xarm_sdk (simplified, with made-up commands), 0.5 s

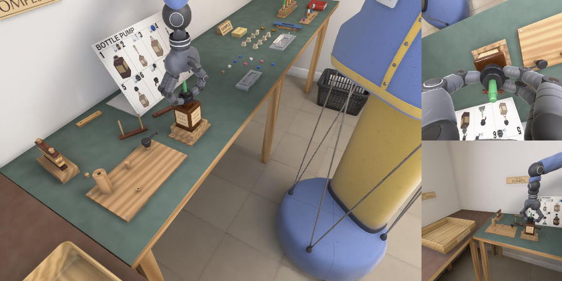R 645 -264 148, 0 -1 -100, 97 24 0, 38, tips 0 -31 158, 15 29 160, -15 29 160. Base. Camera 829 449 651, -25 -68 -69, -93 38 -3
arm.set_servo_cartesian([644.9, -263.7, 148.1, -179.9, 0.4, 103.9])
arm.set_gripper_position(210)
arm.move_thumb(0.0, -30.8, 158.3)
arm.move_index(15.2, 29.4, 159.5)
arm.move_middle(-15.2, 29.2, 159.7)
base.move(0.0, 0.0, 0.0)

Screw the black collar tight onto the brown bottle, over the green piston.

arm.set_servo_cartesian([644.9, -264.0, 147.5, -179.7, 0.4, 103.9])
arm.set_gripper_position(273)
arm.move_thumb(0.0, -36.6, 158.7)
arm.move_index(15.2, 35.1, 160.8)
arm.move_middle(-15.2, 33.9, 160.0)
